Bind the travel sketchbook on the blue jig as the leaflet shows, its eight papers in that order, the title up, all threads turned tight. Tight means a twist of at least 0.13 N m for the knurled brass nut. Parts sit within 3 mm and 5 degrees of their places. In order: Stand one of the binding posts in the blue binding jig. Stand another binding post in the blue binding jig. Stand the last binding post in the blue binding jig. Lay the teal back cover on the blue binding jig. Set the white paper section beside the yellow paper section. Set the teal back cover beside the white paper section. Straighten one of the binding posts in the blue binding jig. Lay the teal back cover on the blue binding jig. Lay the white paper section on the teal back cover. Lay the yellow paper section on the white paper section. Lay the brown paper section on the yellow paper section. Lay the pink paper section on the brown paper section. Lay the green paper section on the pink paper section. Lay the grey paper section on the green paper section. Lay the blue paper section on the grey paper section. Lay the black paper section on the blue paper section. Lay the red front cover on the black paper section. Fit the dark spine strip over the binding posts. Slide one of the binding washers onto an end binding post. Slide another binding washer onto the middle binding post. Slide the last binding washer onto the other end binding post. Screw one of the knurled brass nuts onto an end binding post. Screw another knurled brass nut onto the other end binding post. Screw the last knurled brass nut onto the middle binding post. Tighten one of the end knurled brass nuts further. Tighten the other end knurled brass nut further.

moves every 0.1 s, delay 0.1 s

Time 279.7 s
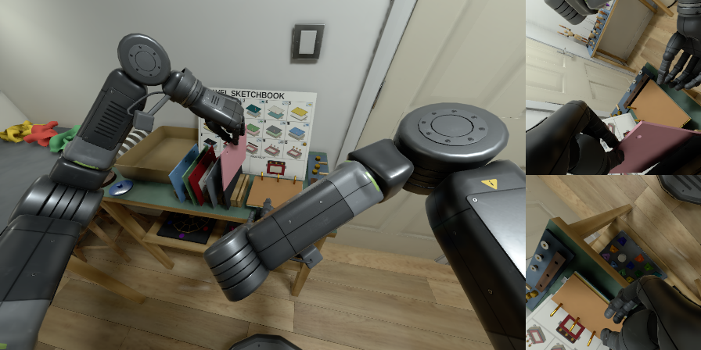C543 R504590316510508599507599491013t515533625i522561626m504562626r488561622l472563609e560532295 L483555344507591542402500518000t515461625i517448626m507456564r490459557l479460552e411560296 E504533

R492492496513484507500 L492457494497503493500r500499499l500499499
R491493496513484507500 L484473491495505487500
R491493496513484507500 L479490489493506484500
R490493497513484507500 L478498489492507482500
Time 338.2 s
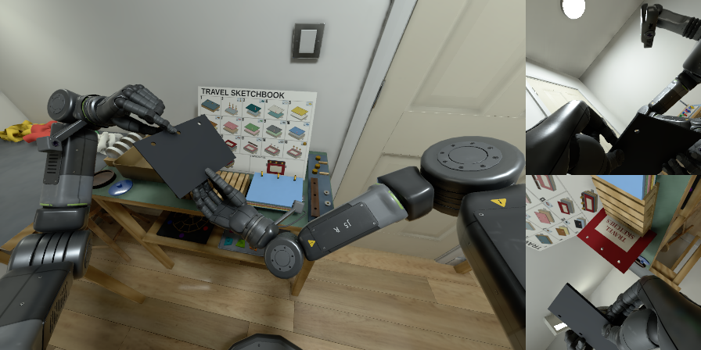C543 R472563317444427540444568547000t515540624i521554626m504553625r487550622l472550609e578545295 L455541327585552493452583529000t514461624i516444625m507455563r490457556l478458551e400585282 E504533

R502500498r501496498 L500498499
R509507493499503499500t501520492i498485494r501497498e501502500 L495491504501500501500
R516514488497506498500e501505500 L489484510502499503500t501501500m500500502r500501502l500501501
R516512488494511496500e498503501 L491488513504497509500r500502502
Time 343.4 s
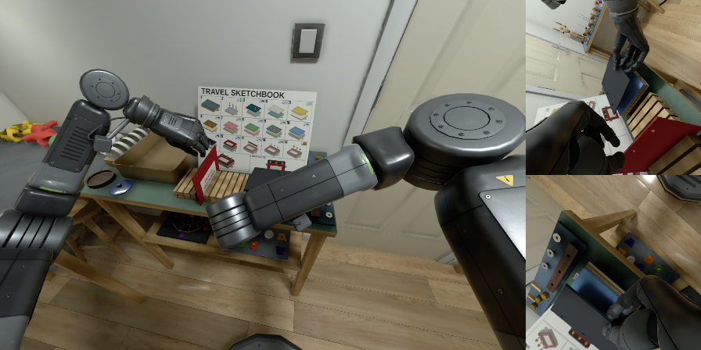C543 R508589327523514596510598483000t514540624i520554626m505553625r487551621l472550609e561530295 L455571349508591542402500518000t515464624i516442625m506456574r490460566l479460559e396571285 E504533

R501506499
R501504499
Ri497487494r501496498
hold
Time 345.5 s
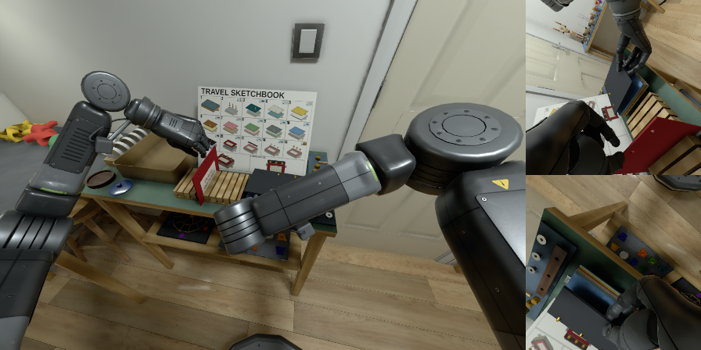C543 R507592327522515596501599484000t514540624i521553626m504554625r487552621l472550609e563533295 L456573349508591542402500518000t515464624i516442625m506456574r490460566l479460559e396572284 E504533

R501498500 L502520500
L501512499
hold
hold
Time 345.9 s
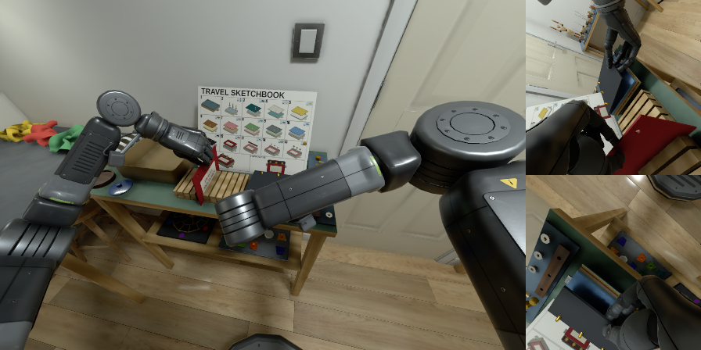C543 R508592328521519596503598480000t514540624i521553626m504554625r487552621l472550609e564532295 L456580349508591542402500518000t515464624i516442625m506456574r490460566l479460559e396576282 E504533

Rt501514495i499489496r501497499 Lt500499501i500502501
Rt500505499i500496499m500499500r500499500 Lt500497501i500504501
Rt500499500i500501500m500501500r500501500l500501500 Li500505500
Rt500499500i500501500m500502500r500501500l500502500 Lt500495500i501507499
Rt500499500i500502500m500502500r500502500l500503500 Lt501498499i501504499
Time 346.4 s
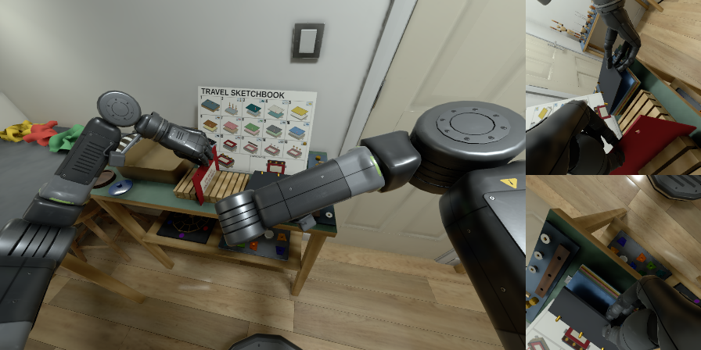C543 R508592328521519596503598480001t515539625i521554626m504554626r487552622l472550609e564532295 L456580349508591542402500518000t515462625i516445626m506456574r490460566l479460559e396576282 E504533

Rt500498500i500502500m500503500r500503500l500503500 Lt501493497i502509497m500500499r500500499l500500499
Rt500495500i500507499m500505500r500507500l500505500 Lt502487495i503514494m501500497r500500497l500500497
Ri500506499r500507500l500507500 Lt502481493i502514494
Ri500503499 Li501511495m500500497r500500497
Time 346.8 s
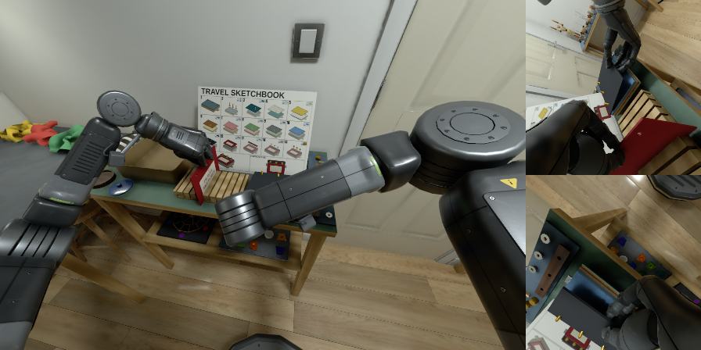C543 R508592328521519596503598480007t515536625i521558626m504558625r487556622l472554609e564532295 L456580349508591542402500518000t515463625i518450625m506456573r490460565l479460558e396576282 E504533

Rm500503500l500507500 Lt501482493m500500497r500500497l501499498
R501499497 L500497499m500500497l501499498
R499498490m499503501 L499485499t502484494i503514494m500500497r500500497l501499498
R497494480m499503501 L498469499i503515493m500500497r500500497l500500498
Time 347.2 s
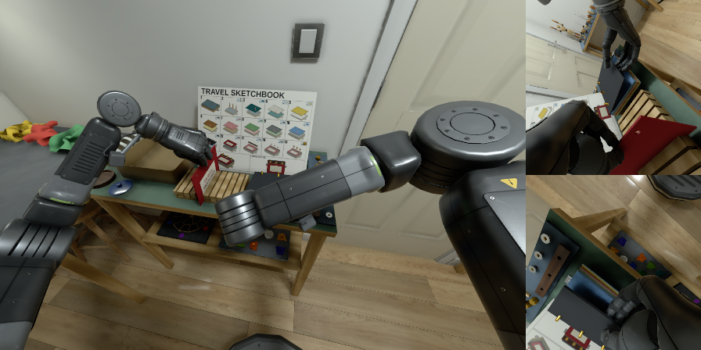C543 R508592328521519596503598480012t515533625i521561625m504559625r487561622l472562609e564532295 L456580349508591542402500518000t515460624i516448626m506456569r490460561l479460555e396576282 E504533

R495486473501499500500 L498453499
R494479470502498500500m500499500 L499446499m500500497r500499497l500500498
R492479475506494502500 L500441499
R491484483510489505500 L501441499
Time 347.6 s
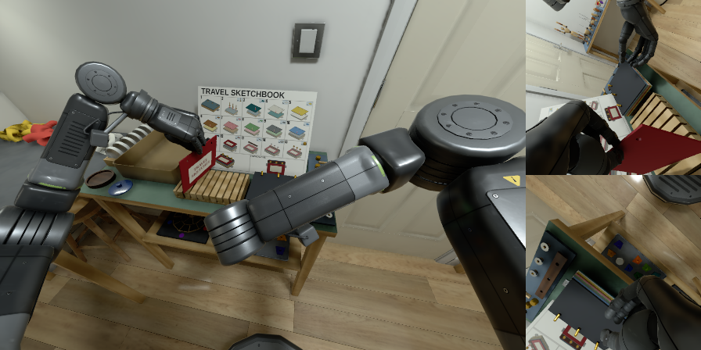C543 R506588319519518596503598481014t515533625i521561625m504562626r487561622l472563609e562530294 L455566349508591542402500518000t514460624i518448625m506456566r490460558l479459553e398569287 E504533

R492491490513485507500 L501440498t503485494i501515494m500499498r500499499l500499499
R493494494514484507500 L501444497499501498500
R493495496514484506500 L500457492497503493500
R492495496514484506500 L499473488495505487500t504485495r499498499
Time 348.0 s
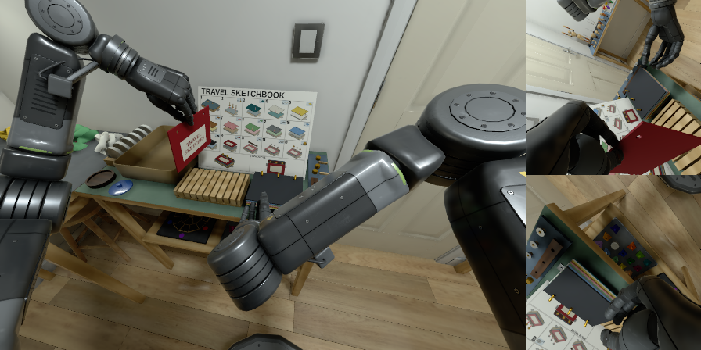C543 R502583315502504600498600496013t515533625i521561625m504560626r487561622l472563609e563527294 L455544349509591541402501519000t514460624i516448625m506455563r490459557l478459551e403555292 E504533

R491496496514484506500 L497489485493506484500
R491496496514483507500 L497498485492506482500
R492496497514484507500 L498502485492507482500e492521493
R493496497514484507500e513511502 L499503485492507482500e492522492
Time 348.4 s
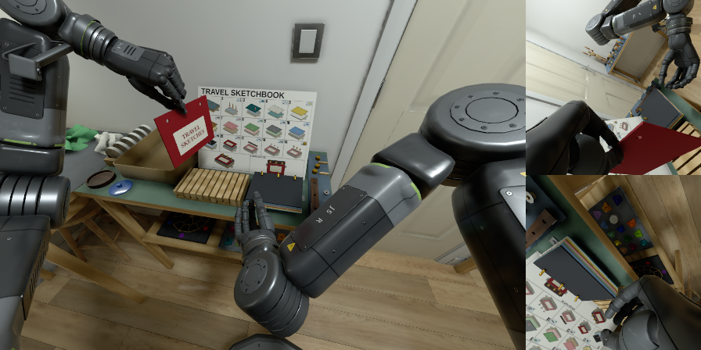C543 R497581313482485597489599513013t515533625i521561625m504560626r487561622l472563609e565527294 L455538344528590532405521525000t514460624i516448625m506455563r490457556l478458551e403556292 E504533

R492496497514484506500e518523504 L499503484493507483500
R492496497514484506500e527534505 L498503484492507482500
R492496498514484506500e529540502 L499503485492507482500
R492495498514484507500e529531500 L499503485492507482500
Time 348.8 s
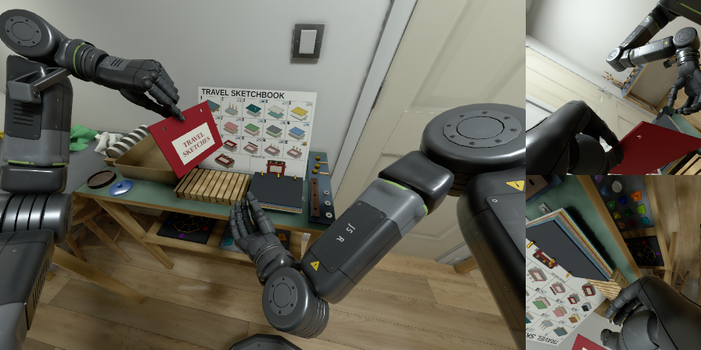C543 R493579312464466587476594526013t515533625i521561625m504560626r487561622l472563609e571535295 L455539338551583520416545530000t514460624i516448625m506455563r490457556l478458551e400565289 E504533

R491495498514484506500 L499503485493507483500
R491495498515484506500 L498504484492507483500
R491495498515483506500 L499504484492508482500
R491495498514483507500 L499504485492507483500
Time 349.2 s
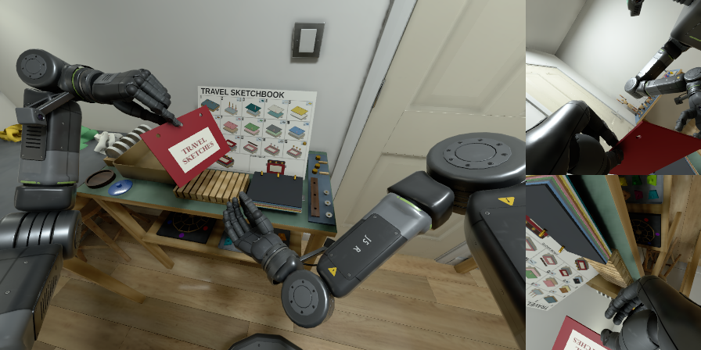C543 R489577311451448570462585536013t515533625i521561625m504560626r487561622l472563609e580543294 L455540332571570507432566531000t514460624i516448625m506455563r490457556l478458551e399575286 E504533

R489493500514484507500 L500503487494506485500
R486490502513485506500e512514497 L500503489495505488500t505485494
R484484506510489504500e508508498 L500502493497503492500
R484481508506493502500
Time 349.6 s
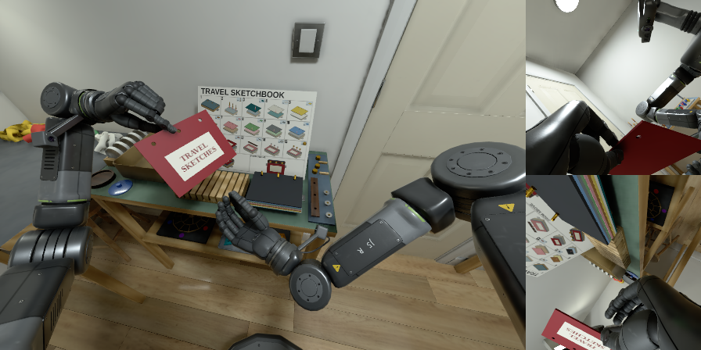C543 R484574311444433549447574541013t515533625i521561625m504560626r487561622l472563609e584547293 L454541327584555495449581530000t514460624i516448625m506455563r490457556l478458551e401584283 E504533

R489484506
hold
hold
R501499499
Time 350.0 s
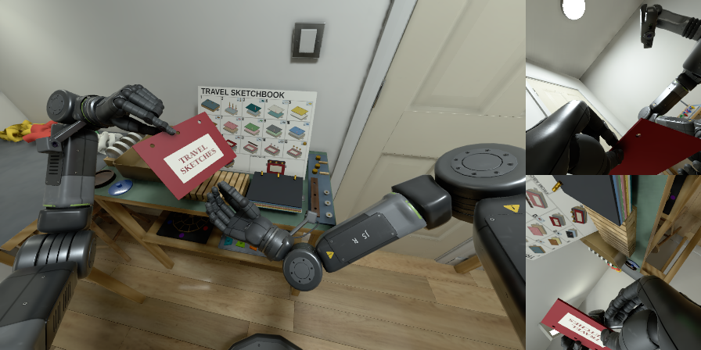C543 R479569313442430541443571541013t515533625i521561625m504560626r487561622l472563609e584547293 L454541326585552494452583529000t515460624i517448626m506455563r490457556l478458551e402586283 E504533

hold
R496497502502500501500
R487493507506501503500
R482488511507502503500
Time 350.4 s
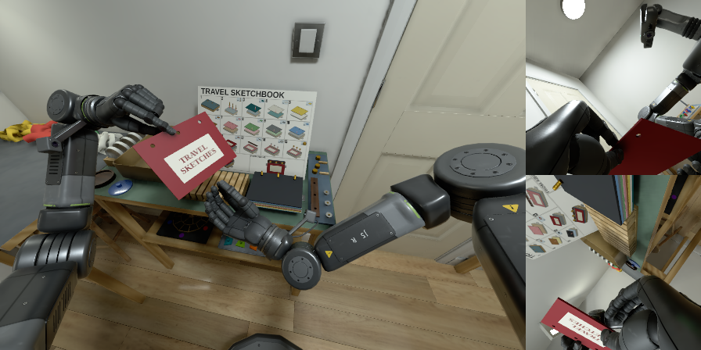C543 R478568313443429541443570542013t515533625i521561625m504560626r487561622l472563609e584547293 L454541326585552494452583529000t515460624i517448626m506455563r490457556l478458551e401586283 E504533

R483484511
R489485507
L502498498
R500496500
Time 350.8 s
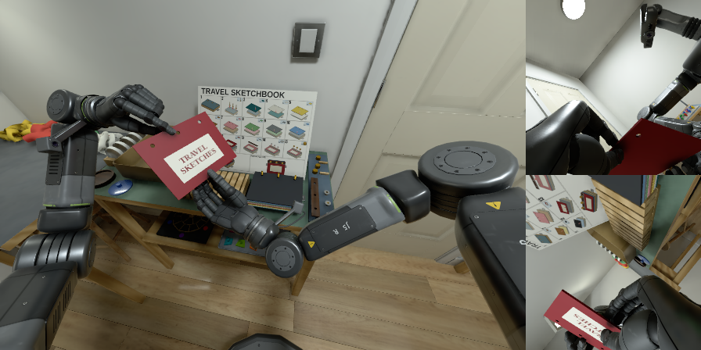C543 R472564317445425538442566547013t515533625i521561625m504560626r487561622l472563609e578547295 L454541326585552494452583529000t515460624i517448626m506455563r490457556l478458551e402586283 E504533

hold
Rt500506500i500495500m500494500r500494500l500495500
hold
Rt500506500i500495500m500494500r500494499l500495500
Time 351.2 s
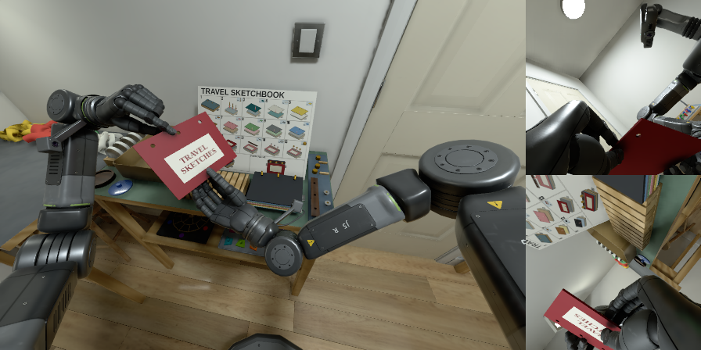C543 R472563317445425538442566547008t515535625i521559625m504558626r487559622l472561609e578546295 L455541326585552494452583529000t515460624i517448626m506455563r490457556l478458551e401586283 E504533

Rt500506500i500495500m500494500r500494499l501495500
Rt500505500i500495500l500495500 Lt503493497i501508497
Rt500503499i500498500m500498499r500495500l500494500 Lt499500500i500501500
Rt501511496i500496498m501498498r500496500l500495500 Lt500501500i500499500
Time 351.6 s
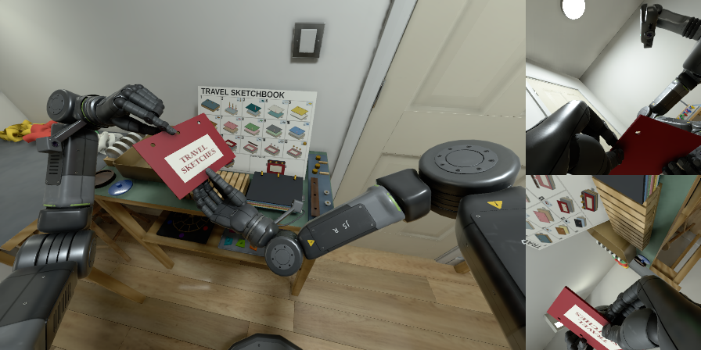C543 R472563317445425538442567547000t515539626i521554626m503553627r487552621l472555609e578546295 L455541326585552494452583529000t515460624i516447626m506455563r490457556l478458551e402586283 E504533

Rt502519492i499493496m501496497 Lt500501500i500499500
Rt502522490i499490495m501495497r501497499 Lt500502500i500498500
Rt502520491i499488495r501497499 Lt500502500i500497500
Rt501519492i499487495m500494497l500499500 Lt501503500
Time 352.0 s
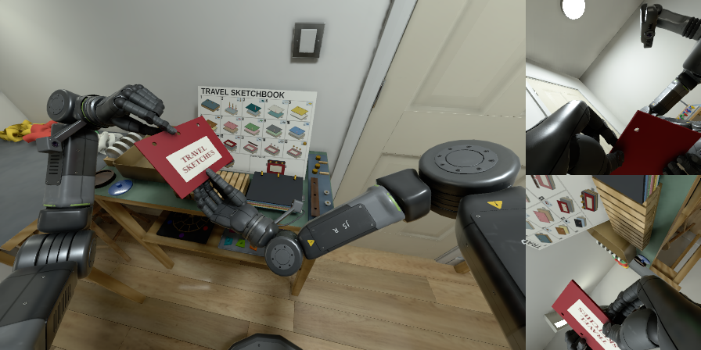C543 R472563317445425538442567547000t516542624i521556626m504553625r487549622l472551609e578546295 L455541326585552494452583529000t514463624i516445626m506455563r490457556l478458551e402586283 E504533

Lt501501500i500497500m500500502r500501502l500501501
Lm500501505r500502504
Lm500503506r500501503l501502505
R505503496500501500500e499500500 L497494501500500501500m500501506r500501506l501501504
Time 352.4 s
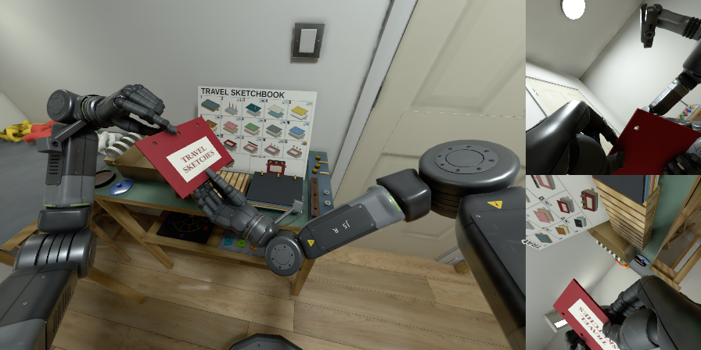C543 R472563317445425538442567547000t516541624i520556625m504552625r488548621l472550609e578546295 L455541326585552494452583529000t515464624i516442626m506456566r490459559l478459552e402586283 E504533

R512512490498504498500 L490485506501500502500t500501500m500499504
R516514487496508496500 L487482509503498505500m500499504r500501505l500500502
R515508489493513495500 L489488509505496511500r500500502l500500502
R510499492492516494500 L493496508506494515500m500500502r500500502
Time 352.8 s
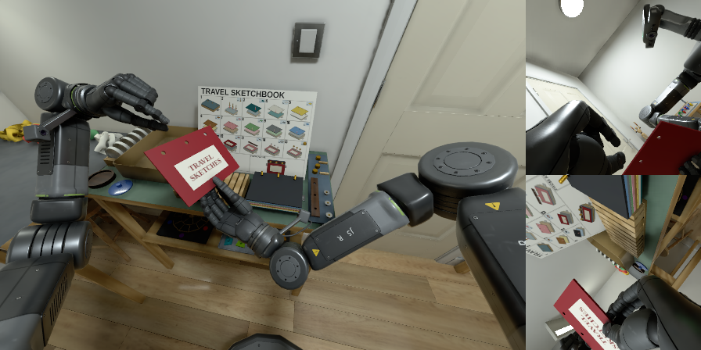C543 R476568315445429544448570548000t516541624i520556625m504552625r488548621l472550609e579547295 L451537329583555496448580530001t515465624i516442626m506456572r490460564l478460557e401581285 E504533

R507496492491517493500e488504503 L494500507507493517500m500500502l500500502
R507497492491517492500e486507503 L496502506508493517500r500500501
R508497493490517492500e483506503 L497503505508493518500
R508497493490518492500e477500504 L498503505508493518500
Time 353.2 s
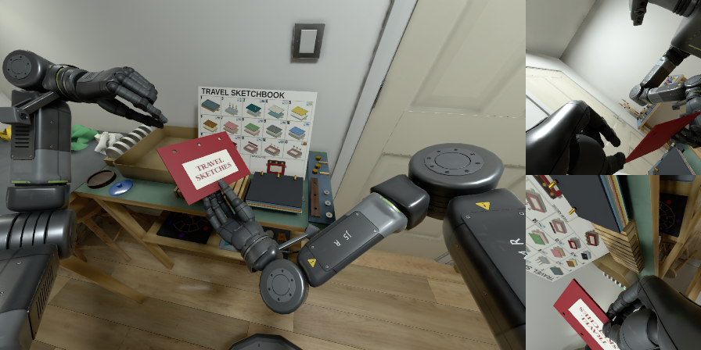C543 R480568313451440563466580549000t516541624i520556625m504552625r488548621l472550609e575548296 L448538333569572508430564531001t515465624i516442626m506456574r490460566l478460559e398572286 E504533

R507496493490518492500t500519492i500487495m501496498e473498504 L498504505508493518500
R506496493491518493500 L498504505508493517500l501501501
R506496493491517493500 L498504506508493517500
R507496494491517493500 L498503506508493518500
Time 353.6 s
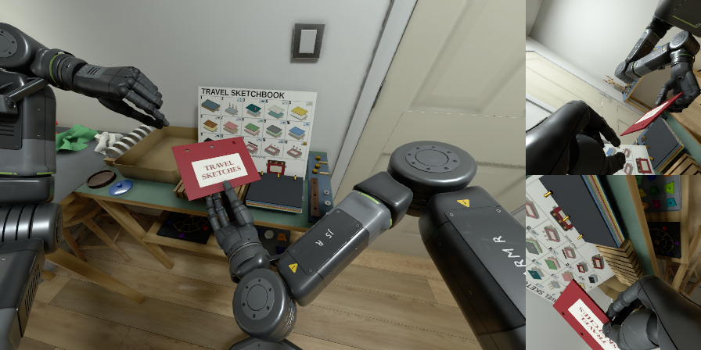C543 R482567311462454580485589544000t516541624i521555626m505552625r488548622l472550609e566548297 L446541336550584521415543529001t515465624i516442626m506456574r490460566l479461560e396567286 E504533

R507497494491517492500 L498503505508493518500e493483497
R506497494490517492500e470491499 L498505505507493518500e489482494
R505497493490517493500e467465495 L498506505507493517500e489484493
R505496494491518493500e468448490 L498514505507494516500e492493494
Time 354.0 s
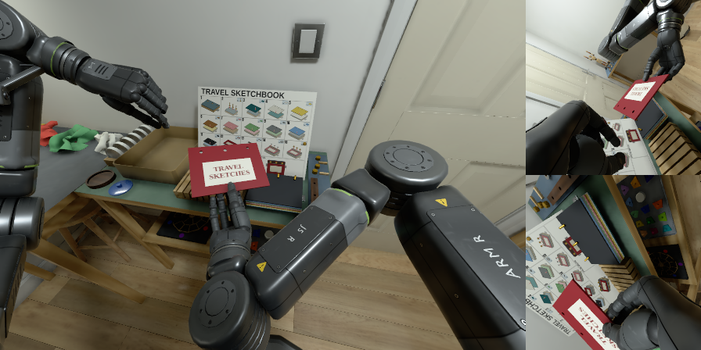C543 R485567310477469592504594533000t516541624i521555626m505552625r488548622l472550609e555547298 L444543339526591533405519524001t515465624i516442626m506456574r490460566l479461560e393560285 E504533

R507495495491518492500e470447486 L499524505507495514500
R507496495490518492500t499519492r500497499e475458486 L500532503505496510500
R507497495490517493500e478467486 L501532501502498505500
R506497495490518493500e479474486 L501523500501499502500e495511493
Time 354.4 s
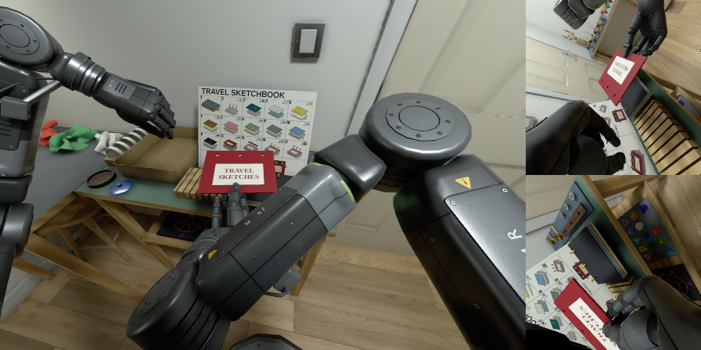C543 R488566308496481598520596519000t516541624i521555626m505552625r487548622l472550609e544529293 L442553341509591541402501519001t515465624i516442626m506456574r490460566l479461560e391560282 E504533

R506497495490517492500e480478487 Le496506495
R507498495490517492500e483482488 L501502498
R508499495490517493500e485485489
R511505497489516496500e493496496
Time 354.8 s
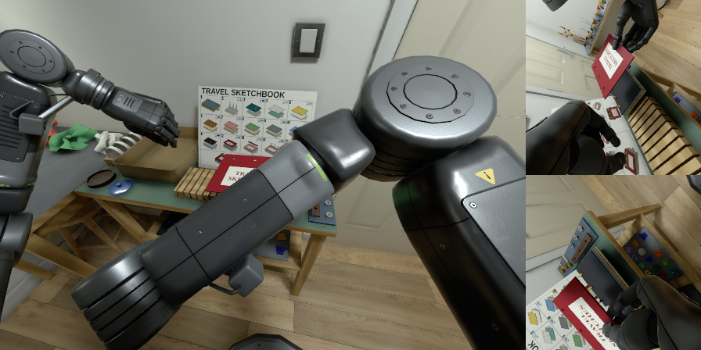C543 R491566307517493598532595501000t516541624i521555626m505552625r487548622l472550609e537520288 L442558341508591542402500518001t515465624i516442626m506456574r490460566l479461560e389564280 E504533

R517516500487513500500e507506505
R524528503487508506500
R528535506488501512500t498518493e539524518
R526537506491496514500e545530519
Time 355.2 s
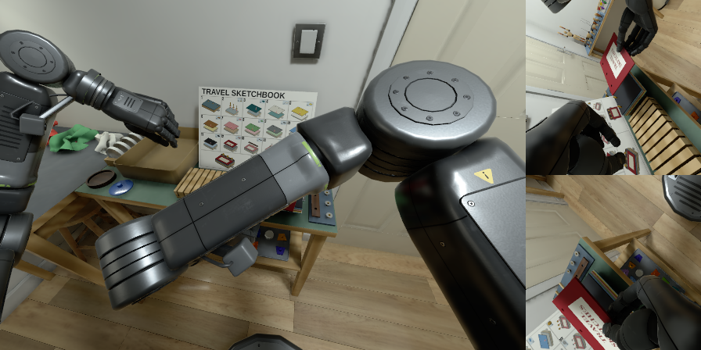C543 R498574307532510594529594481000t516541624i521555626m505552625r487548622l472550609e539521289 L443558342508590542402500518001t515465624i516442626m506456574r490460566l479461560e389564280 E504533

R521532506494494513500e543528515
R514522504497495510500e531522509
Re518513505
R502502499
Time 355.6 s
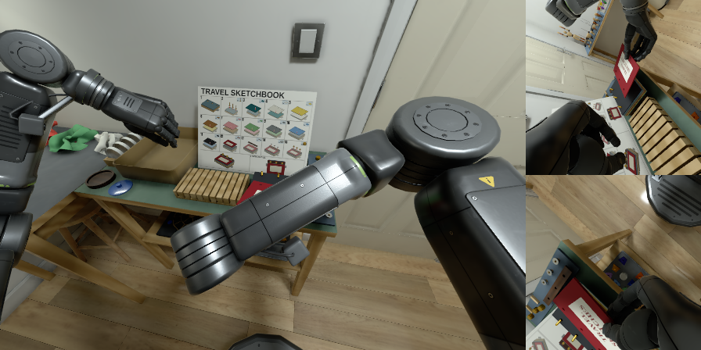C543 R505586310523521595516596475000t515541624i521555626m505552625r487548622l472550609e554531295 L442558341508591542402500518001t515465624i516442626m506456574r490460566l479461560e389564280 E504533

hold
hold
R504497513504496499500e505484496
R506496528507492498500e510479494
